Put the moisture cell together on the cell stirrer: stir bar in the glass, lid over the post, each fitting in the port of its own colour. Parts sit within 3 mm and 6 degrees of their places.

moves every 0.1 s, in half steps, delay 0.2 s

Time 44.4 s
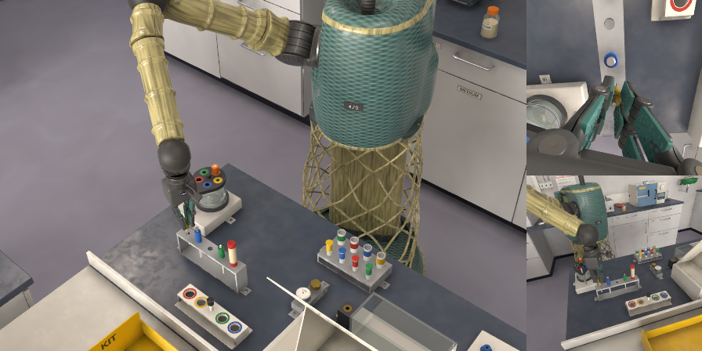C542 R431852601500600500411500455012e411739705

R516414530500506500500e509464550
R530434560501512502500e505468563
R542458583501516502500
R547474594502518499500
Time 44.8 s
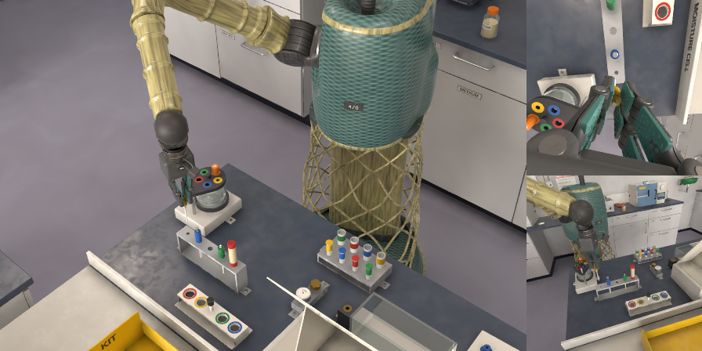C542 R433830605500600499410500457012e413730718

R548484598502518499500e500482583
R549488600502518499500e499488584
R548494598502518499500e501492578
R545502588503516500500e501494568
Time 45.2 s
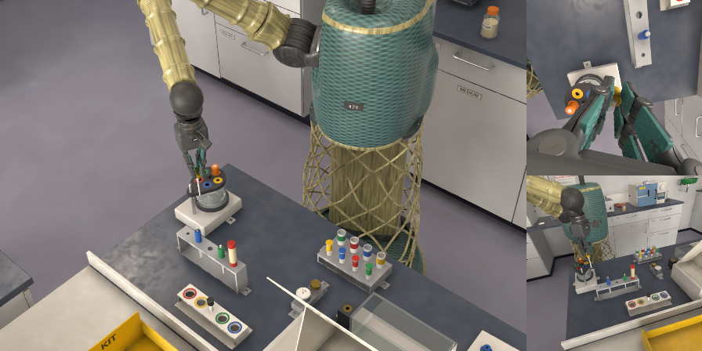C542 R443824625500600499405499470012e413725737

R534516564503510500500
R520526535
R509520513
hold
